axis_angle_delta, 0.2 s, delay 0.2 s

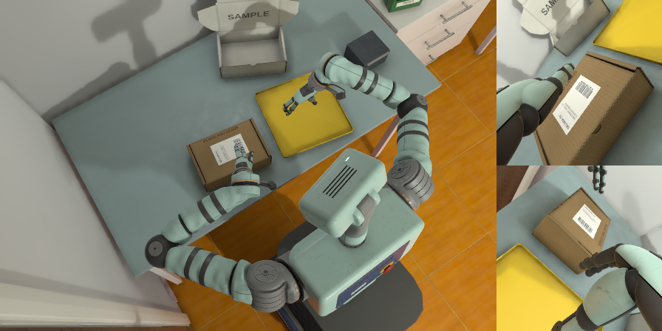R 502 -211 926, -1 -2 -100, 27 96 -2, 81, tips 13 -11 103, 18 89 104, 3 90 105. L 421 78 929, -1 0 -100, -92 38 1, 23, tips 46 -88 62, 22 -118 84, 4 -128 85. Base. Camera 23 306 2256, 29 -18 -94, -58 -82 -2

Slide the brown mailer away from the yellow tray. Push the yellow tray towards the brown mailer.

done
